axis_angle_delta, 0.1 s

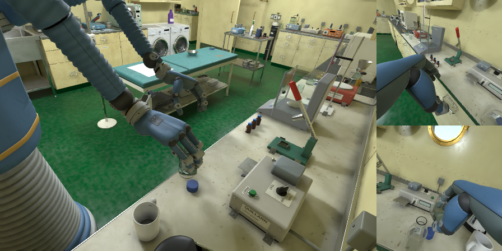R 864 -165 1037, 47 -8 -88, 65 -64 41, 56, tips 26 33 198, 37 113 200, 7 116 200, -22 109 194. L 898 183 1044, 25 -59 -77, -92 -39 0, 104, tips 26 -9 198, 37 -139 200, 7 -140 200, -22 -141 194. Camera 801 -706 1541, 8 83 -56, 100 -5 6

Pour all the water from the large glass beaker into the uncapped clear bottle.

right position: 0.0 0.0 0.1; rotation: 0.97 -0.05 0.24 0.3; gripper: 4.2; thumb: 0.2 2.6 -0.5; index: -0.1 -1.6 -0.3; middle: 0.1 -1.1 -0.2; ring: 0.0 0.0 0.0
left position: 0.0 0.0 0.0; thumb: 0.1 0.0 0.0; index: 0.0 0.0 0.0; middle: 0.0 0.0 0.0; ring: 0.0 0.0 0.0
